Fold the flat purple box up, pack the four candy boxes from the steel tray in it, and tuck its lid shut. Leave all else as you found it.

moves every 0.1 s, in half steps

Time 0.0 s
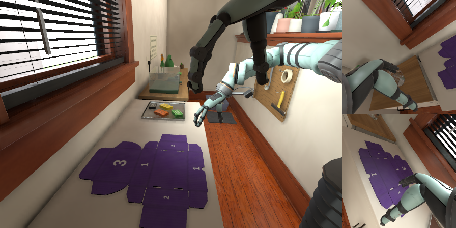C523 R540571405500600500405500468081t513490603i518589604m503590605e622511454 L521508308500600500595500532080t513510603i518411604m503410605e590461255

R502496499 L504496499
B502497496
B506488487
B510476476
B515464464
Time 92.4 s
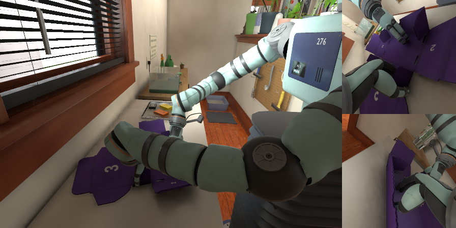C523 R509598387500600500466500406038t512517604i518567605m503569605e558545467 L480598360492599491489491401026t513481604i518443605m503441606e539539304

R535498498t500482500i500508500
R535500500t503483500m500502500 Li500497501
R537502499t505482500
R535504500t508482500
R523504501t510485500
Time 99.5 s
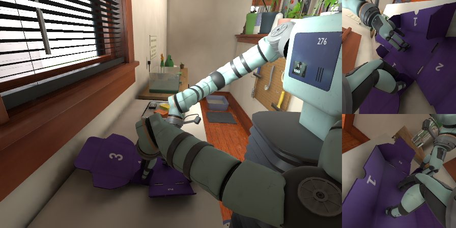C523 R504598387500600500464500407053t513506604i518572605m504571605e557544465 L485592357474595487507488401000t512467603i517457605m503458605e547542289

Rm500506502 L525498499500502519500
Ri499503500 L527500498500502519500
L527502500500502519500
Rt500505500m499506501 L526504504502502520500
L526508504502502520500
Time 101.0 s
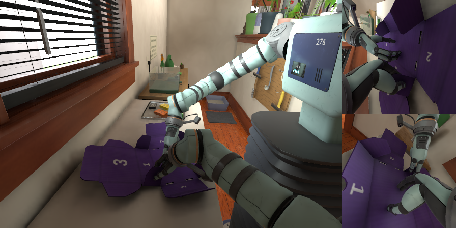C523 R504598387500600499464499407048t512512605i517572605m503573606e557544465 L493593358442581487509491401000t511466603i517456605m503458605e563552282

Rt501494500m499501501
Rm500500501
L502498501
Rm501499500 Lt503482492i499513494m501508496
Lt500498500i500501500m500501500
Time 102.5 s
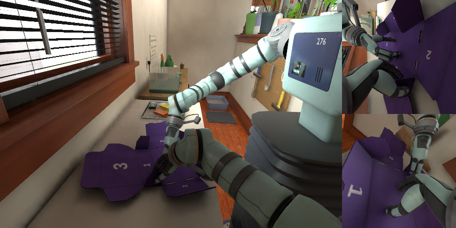C523 R504598387500600500464500407053t513506604i517572605m504572605e557544465 L494593358445583488510492401023t513479604i517444605m503443605e562552282

R502496499 L495494497505492469500
R502488499 L494494495506492465500t500499500
R498482507 L494494495505492463500
R489490524m499500500 L497494497505492463500
R488502529 L497494497506490465500
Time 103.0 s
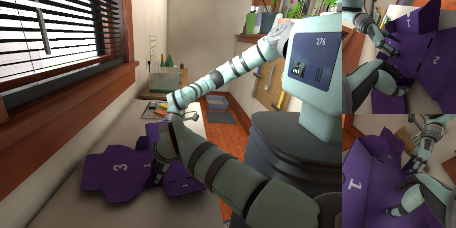C523 R503596389500600500464500407053t513506604i517572605m504572605e556543466 L493593357473596490514493401022t513478605i517444605m503443605e553545283

R495512516 L495496497506490465500
R499514504 L495496497505492463500
L494496495506492465500
R502504501 L494496495506492465500
L495498497506492465500
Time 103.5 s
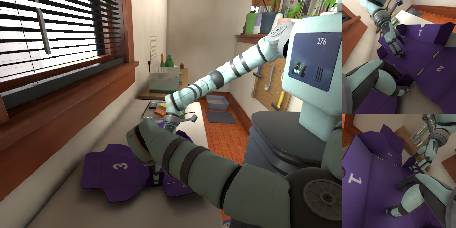C523 R502598391500600500464500407053t513506604i517572605m503572605e557543467 L492592356511599495521493402022t513478605i517444605m503443605e546540288

L495498497505490463500
L494498495505490463500
R502508501t499501500m500501501 L497500497506492465500
R502514501 L496500495506492465500
R502518501 L497498497504492472500
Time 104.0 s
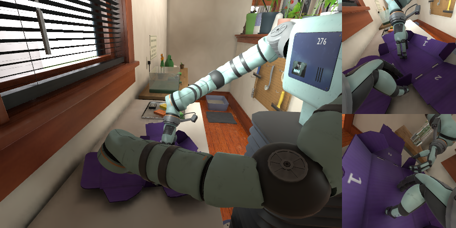C523 R502598391500600500464499407054t513505604i517572605m503571605e557543466 L492592355542591502525491404022t513478605i517444605m503443605e540537297

L498498499502496487500
R503518503t499503500i501500500m501502501
Rt499503501
Ri501500501m501503502
Rt499504501
L502500501498496501500
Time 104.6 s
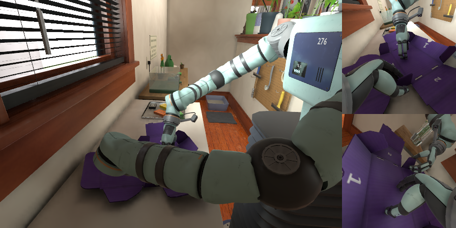C523 R502598391500600500463499407053t513505605i518572606m504571605e557543466 L492592355547588504527490404022t513478605i517444605m503443605e539537299

Rm500504501 L502500501498494499500t500495500i500505500m500505500
hold
Rt498504500 Lt500495500i500505500m500506500
Lt500495500i500506500m500506500
Lt500495500i500505500m500506500
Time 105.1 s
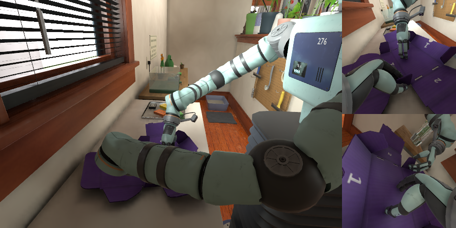C523 R502598391500600499463499407053t513506605i518572606m504571605e557543466 L492592355547588504529489405009t513472605i517450606m503450606e539537299

Rt498505500i500500499m500504501 Lt500495500i500506500m500506500
Lt500495500i500506500m500506500
Rm499505501 Lt500495500i500506500m500505500
L502498501498500507500t500494498i500504498m501503498
L509496501494502521500t502480491i499512493m501507495
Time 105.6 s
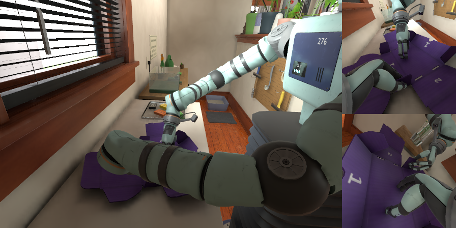C523 R502598391500600500464500407053t513506605i518572605m503572605e557543466 L493592355543590503529489405000t512469605i517457606m503455606e540537298

L513494502492504530500t505468482i499518489m501511493
L516492505492504534500t506465479i499521487m501512493
L516492505492502534500i499522487m501513493
Rt498505500 L516492505492502534500
Rm500505502 L518494505492504534500
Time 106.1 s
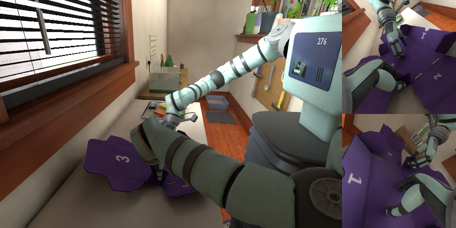C523 R502598391500600500464500407053t513506605i518572605m503572605e557543466 L496591356512599494530490405000t512466604i517457605m503456605e546539287

L519496507492504534500
L519496509490502535500
Rt498506500 L521498506490502535500
L521500508492504534500
Rm499506502 L519500509491504532500
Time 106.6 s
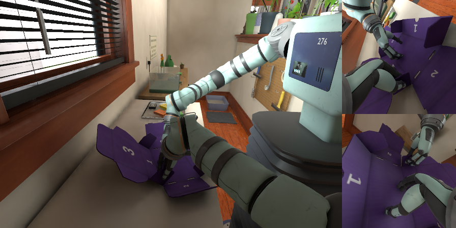C523 R502598391500600500464500407054t513506605i518572605m504571605e557543466 L499591357480597486530492405000t513466604i518457605m503456605e553543281

L519502509492502534500
Rt498507500 L519504509492502534500
Rm499507502 L519506507492502534500
L519508507492502534500
L517510507490502535500
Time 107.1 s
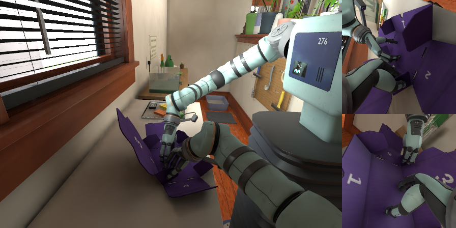C523 R502598391500600500464499407053t513506604i518572605m504572605e557543466 L502592358450584479531495405000t513466604i518457605m503456605e562551280

L517510507490502535500
Rt498507500m498507502 L514510506492500528500
L507506504496500514500
hold
Rt499508500
L502500501500500500500
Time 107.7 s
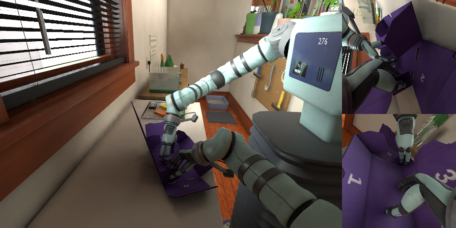C523 R502598391500600499464499407053t512506604i518572605m503572605e557543466 L504593359437573476531496405000t513466604i518456605m503456605e569556282

hold
hold
Rm499508502
R501506502
R502482501
R506458500501496504500t500505500i500494501m500496501
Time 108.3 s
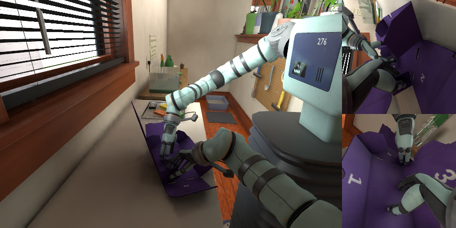C523 R502597391500600500464500407050t511512605i518572605m503577607e557543467 L504593359436573476531496405000t513466604i518456605m503457605e570557282

R511446503501488516500t501504500i500488501m500492499
R516448505501482525500t501504500i500488500m501492498
R517450507499478525500i500495500m500491499
R514454510499478525500t501503500i500496500m500494499
R515458514501478525500t500503500i500498500m500495500
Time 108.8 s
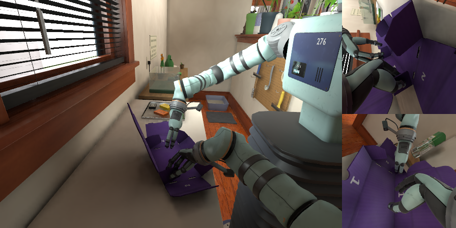C523 R505584393479598498480494402033t512517605i518561606m503565606e559538475 L504593359436573476531496405000t513465604i518456605m503456605e570557282

R519462521502478527500t500503500m500494500
R522472531502478527500t500499500m500497500
R524482537501478525500t501511497i500492498m500496499
R525490540499478525500t500501500i500500499m500498500
R525500542499480525500i500501500
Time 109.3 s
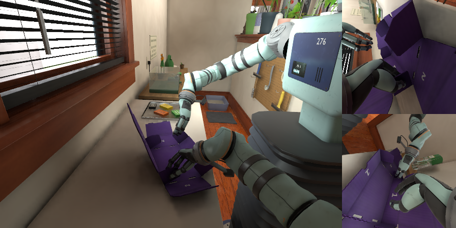C523 R510577401457590493503493400021t513524603i518555604m503560605e567535487 L504593360436573476531496405000t513465604i518456605m503456605e570556282

R526504544501480525500i500504501
R524506543502478527500
R524508543502478527500
R524508543499478525500
R524508543499478525500
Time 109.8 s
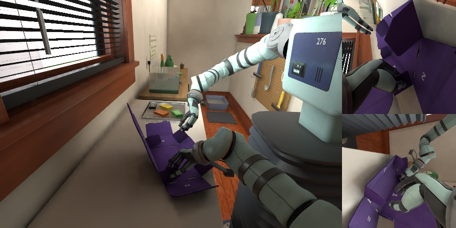C523 R515578413438577482524497403026t512520605i518559605m503559605e580531498 L504593360436573476531496405000t513465604i518456605m503456605e570556282

R519506536500482521500
R510502518502492512500
R503498503501498504500
hold
hold
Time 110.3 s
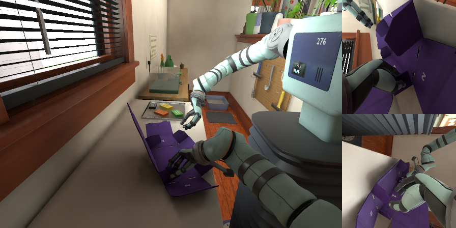C523 R518579417433570477532500405026t512520605i518559605m503559605e585529501 L504593360436573476531496405000t513465604i518456605m503456605e570556282

R494514495
R489530493
R487534491
R489534491502498499500
R488534489
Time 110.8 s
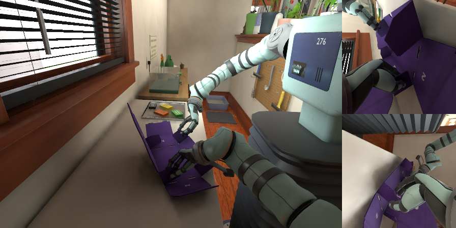C523 R515586416433571477532500405026t512520605i518559605m503559605e583534498 L504593360436573476531496405000t513465604i518456605m503456605e570556282

R489530491
R493516496
R499504498
hold
Rt500504500i500497500m500497500
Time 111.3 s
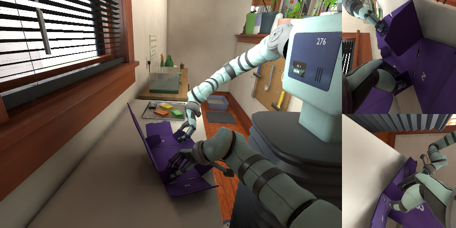C523 R513591415433571477533500406026t512520605i518559605m503559605e581537495 L504593360436573476531496405000t513465604i518456605m503456605e570556282

Rt500506500i500495500m500495500
Ri500495500m500494500
Rt500505500i500495500m500494500
Rt500505500i500495500m500494500 Lt506468480m501513492
Ri500495500m500494500
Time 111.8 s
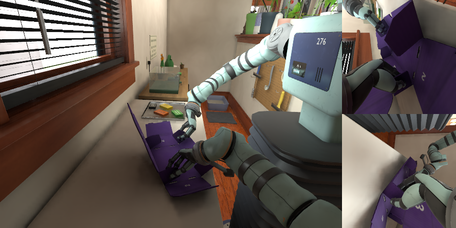C523 R513591415433571477533500405010t513528605i518551605m503550606e581537495 L504593360436573476531496405000t513465604i518456605m503456605e570556282

Rt500505500i500495500m500494500
Rt500505500i500494500m500494500
Rt500505500i500494500m500494500
Rt500505500i500494500
Rt501508497i499495498m500497498
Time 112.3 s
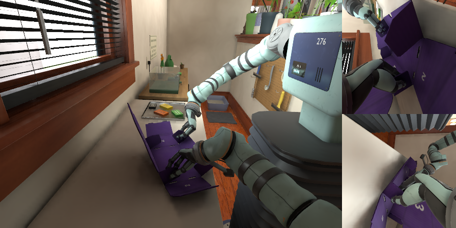C523 R513591415433571477533500405000t512531605i518545606m503544606e581537495 L504593360436573476531496405000t513465604i518456605m503457605e570556282

Rt503522490i499488493m501493495
Rt505533480i498481488m501489492
Rt505534479i498479487m501488492
R502496499499500498500i497478488m500487493
R505496496503504489500 L499504498499504498500
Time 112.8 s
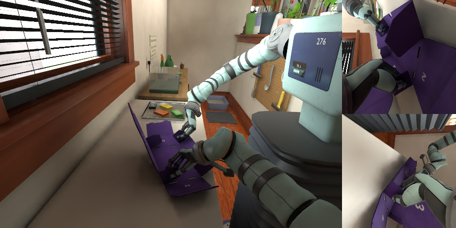C523 R513591415434571477533500406000t513535604i518544605m504544605e581537495 L504593360436573476531496405000t513465604i518456605m503457605e570556282

R508494493508508479500 L501504496499508498500
R514494490509510474500i498478487m499486492 L500502494498512501500
R517494487506514473500 L501504496498514501500
R517496487506516473500 L501504496500514500500
R519496488506516473500 L500504494500516500500
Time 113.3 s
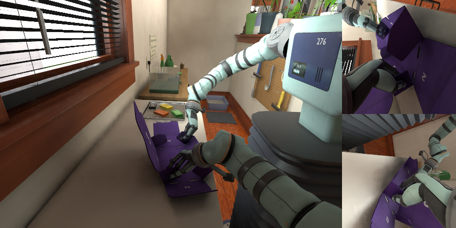C523 R517591413450586489522500402000t513535604i518544605m505544605e576534494 L505593359434573483520496402000t514465604i518456605m503457605e567552278

R519496488506516473500 L498502494499516498500
R519498486504516474500 L498502494499516498500
R519498486502516472500 L499504496498516501500
R519500486502516472500 L501504496498516501500
R517500487502516472500 L500504494499516498500
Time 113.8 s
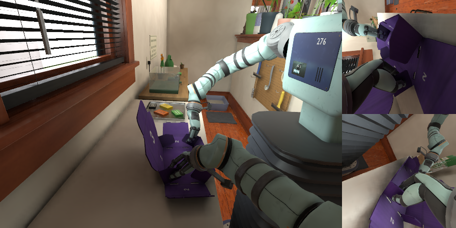C523 R523592409475597499506500400000t513534604i518543605m505544605e571533491 L505593359432573495503496400000t514465604i518456605m503457605e563546273

R515500487502516472500e485504486 L498504494499516498500t504469481
R511500488499512471500 L498502494500512500500
R506500492499510471500 L498502494500510500500
R504502493500510473500 L499504496498508501500
R503504495500508473500 L497504497498508501500
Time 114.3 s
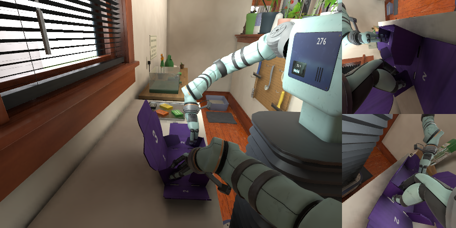C523 R526593407501600500494500400000t513534604i518543605m505544605e566533488 L505593359432573502493496400000t514465604i518456605m503457605e560540271

R499506496498506473500
R495508497499502475500 L499504496499502498500
R498506499499502484500 L499504498
hold
L498502499498500501500
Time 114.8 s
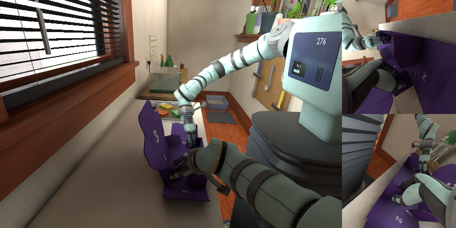C523 R526595406516599499492500400000t513534604i518543605m505544605e563533484 L505593359432574503491496401000t514465604i518456605m503457605e559538270

hold
L499504498501500502500
L506510498502492514500
Ri498480488 L511514496506486527500
R501500502499498498500 L513516494507486531500
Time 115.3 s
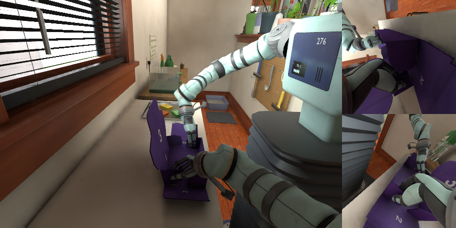C523 R526595406516599499492500400000t513534604i518543605m505544605e563533484 L506593359425566502495498400000t513465603i518456605m503456605e567546271

R499500502499498496500 L510518493508490533500
R498500501501498496500 L508518493510492533500
R498500501501496496500 L508518493509494529500t505469482m501515491
L505514494503496518500
L502514493500498508500t505468480m501513492
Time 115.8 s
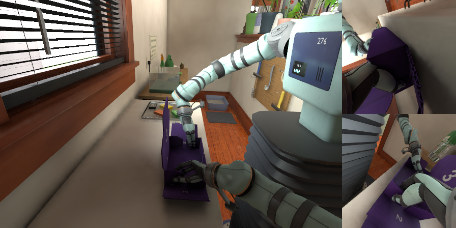C523 R525595407519598499495500400000t513535604i518544605m505544605e562533483 L507595358412547502501505400000t513465604i518456605m504455606e586559276

L503514495500498506500
hold
hold
hold
Rt504526487i498483492m500490495
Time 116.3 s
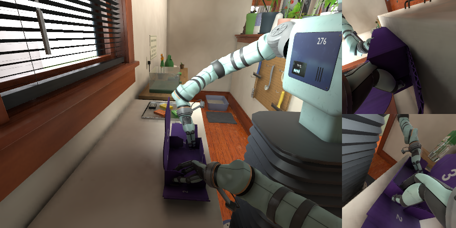C523 R525595407519598499495500400000t513535604i518544605m505544605e562533483 L508595358412548501502505400000t512465603i518456605m503455606e586559275

Rt501509497i500494498m500496499
Rt500499500i500501500m499500500
Rt499499500i499501500m499501500
Rt499499499i499502499m500502499
Rt500499500i500502500m500503500
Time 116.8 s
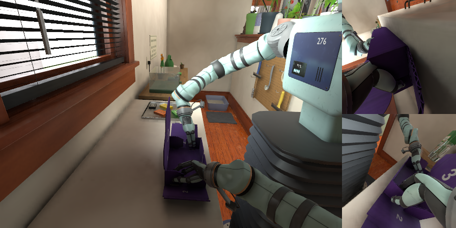C523 R525595407519598499495500400001t513532604i518546605m505545605e562533483 L508595358413548501502505400000t512465603i518456605m503455606e586559275

Rt500495500i500506500m500507500
Rt499491500i500510500m499509500
Rt499492500i500507500m499508500
Rt500495500
hold
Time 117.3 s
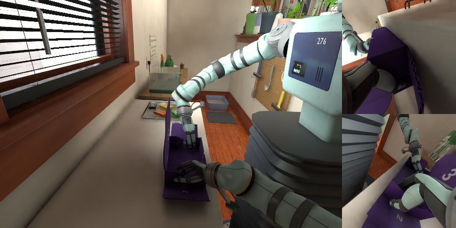C523 R525595407519598499495500400019t513523604i518555605m504555605e562533483 L508595358413549501502505400000t512465603i518456605m503455606e586559275

hold
R501494498
R501474498
R500450500501500502500t500497500i500504500m500503500
R497434511496502514500t500493500i500508500m500507500
R491428524491504526500
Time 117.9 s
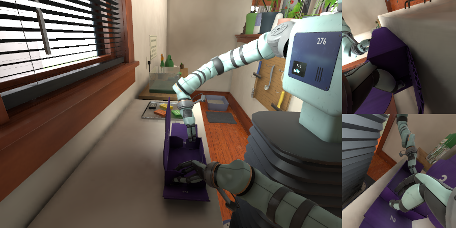C523 R525588407517599499495500400022t513522604i518557605m504557605e562529487 L508595358413549501502505400000t512465603i518456605m503455606e586559275

R479446546488504529500
R468468566487504531500
R467482577487504533500
R473488582489504533500
R485496586488504531500
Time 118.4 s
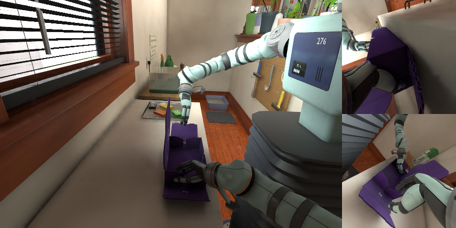C523 R517578423488598487493486401034t513516604i518563605m504562605e577525500 L508595358413549501502505400000t512465603i518456605m503455606e586559275

R493506588488504531500
R496520583489506533500
R499534571490506530500
R498558540493504525500
R496574507495502516500
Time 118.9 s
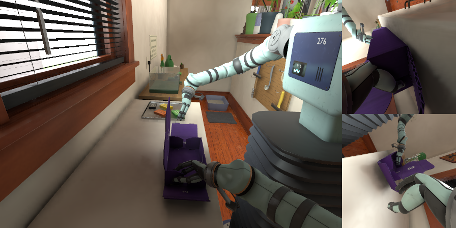C523 R514585445458588477495473404034t513516604i518563605m504562605e596533502 L508595358413548501502505400000t512465603i518456605m503455606e586559275

R496550495499500509500
R501516496
hold
R501496496
R500494494t500497500i500503500m500503500
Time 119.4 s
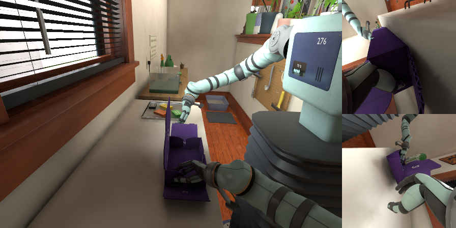C523 R514592445455586477496472404034t513516604i518563605m504562605e598539499 L508595358413548501502505400000t512465603i518456605m503455606e586559275

R498486480496500499500t500496500i500504500m500504500 L501510496500500513500t505470482m501512493
R498476465490502501500 L500510494500500515500t505470483i498522488
R499472456488502502500e497504497
R501474454488500502500m499502500e494506495 L503510495t505471483i498521488
R499474454487500504500t500499500e495510491 Lm503511494
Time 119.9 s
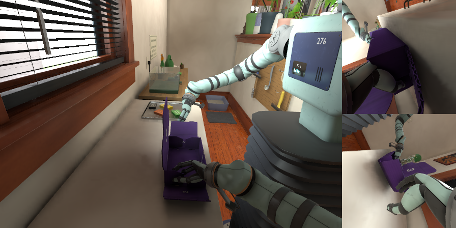C523 R513587436454584470495464407041t513513604i518566605m504566605e596540499 L508595358412548501501505400000t512465604i518456605m501456605e586559275

R499476454487500504500e495514489 Lt505471484i498521489
R498478453488500502500m500501500e494516487
R497480451488502502500
R496484451488502502500
R495488449488500502500
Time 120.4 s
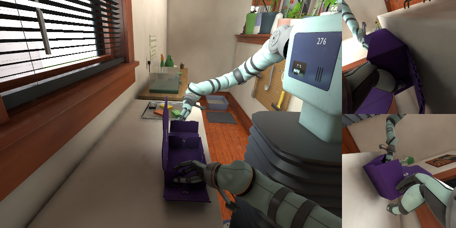C523 R512582423452579461495453412042t513512604i518566605m503567605e595545495 L508595358412547501501505400000t512465604i518456605m501456605e586559275

R494492447488500502500
R494496447488502502500
R495502449490502503500
R495508449494500502500i500502501m500499500
R495520456i499502501
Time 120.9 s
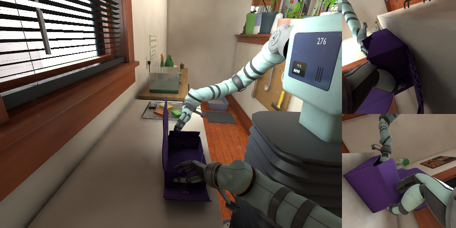C523 R511582409451574454495444417042t513512604i518565605m503567605e592552487 L508595358412547501502505400000t512465604i518456605m501456605e586559275

R495530464502500501500t500502500i500500501m500498500e486516475
R497524476512502505500t500505500i500497500m500499500e480496496
R498512488523504506500t501512499i500491499m500497500e474474516
R500508494527506506500t500506499i500494499m500499500e466460527
R502506493528506508500t500506499i500494499m500497500
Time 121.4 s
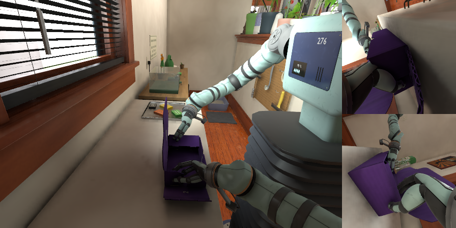C523 R509588404447577465495456410033t513518604i517563605m503564605e586549487 L508595358412547501502505400000t512465604i518456605m501456605e587559275

R503506491528502510500i500495499 L501510498502500512500
R501510491532502509500t501505500
R501514491533502507500m500498500
R500514492533504507500t502507499i500497500m500498500
R500514494531502507500t503508499i500496500m500497500
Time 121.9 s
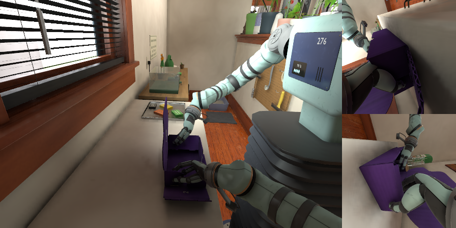C523 R510591404440579489495482402030t511518604i517559605m503561605e585552484 L508595358412547501502505400000t512465604i518456605m501456605e587559275

R501516496530502508500t503511498m500498499
R501516498528502508500t503512498i500496500
R501514498527500506500t503513497i500495499m500497499
R502514499523500508500t503513497i500495499m500497500
R502514501519500507500t503514497i500495499m500496500
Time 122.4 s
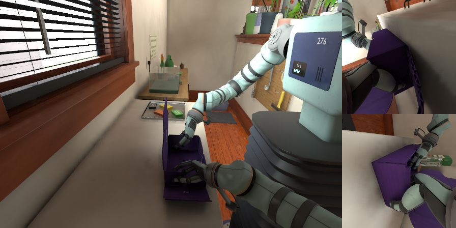C523 R509594404434574509494507400021t512523604i517555604m503558604e585556478 L508595358412547501502505400000t512465604i518456605m501456605e587559275

R503510503506500506500t503514497i500495499
R502508506495500504500t503515496i500493498m500497499
R502506506488500502500t504516495i500491498m500497499
R502504506484500501500t504516495i501490497m500497499
R502504508477500501500t504516495i501489497m500497500
